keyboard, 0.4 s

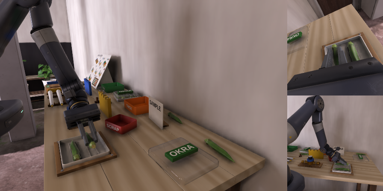R -172 282 491, 44 58 -69, -87 8 -48, 18. Base. Camera 329, -1 27 96, 100 2 0

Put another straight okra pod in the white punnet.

> d3 f18 s6 x2
